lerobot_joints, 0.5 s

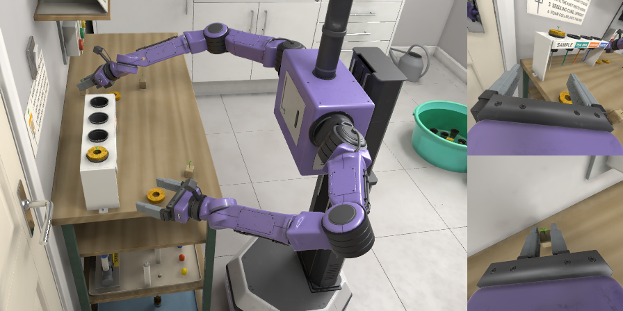R joints 89 46 74 57 37 36 55, 785 -458 62, 81 -26 -53, -31 -95 0, 24. L joints 110 76 43 124 129 -29 -32, 556 202 107, 84 -53 -11, -53 -85 0, 94. Torso joints 674. Base. Camera 556 1084 961, -18 -76 -63, -98 17 8
{"right_j1.pos": 88.6, "right_j2.pos": 45.9, "right_j3.pos": 73.8, "right_j4.pos": 57.4, "right_j5.pos": 37.4, "right_j6.pos": 35.9, "right_j7.pos": 54.7, "right_grip.pos": 26, "left_j1.pos": 109.9, "left_j2.pos": 75.5, "left_j3.pos": 43.1, "left_j4.pos": 124.4, "left_j5.pos": 129.2, "left_j6.pos": -29.5, "left_j7.pos": -31.7, "left_grip.pos": 100, "t1.pos": 673.8, "forward.pos": 0.0, "left.pos": 0.0, "turn_left.pos": 0.0}

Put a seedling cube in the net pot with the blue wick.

{"right_j1.pos": 99.0, "right_j2.pos": 59.1, "right_j3.pos": 71.6, "right_j4.pos": 91.0, "right_j5.pos": 26.3, "right_j6.pos": 51.0, "right_j7.pos": 57.5, "right_grip.pos": 25, "left_j1.pos": 109.9, "left_j2.pos": 75.5, "left_j3.pos": 43.1, "left_j4.pos": 124.4, "left_j5.pos": 129.2, "left_j6.pos": -29.5, "left_j7.pos": -31.7, "left_grip.pos": 100, "t1.pos": 673.8, "forward.pos": -0.1, "left.pos": 0.0, "turn_left.pos": 0.0}
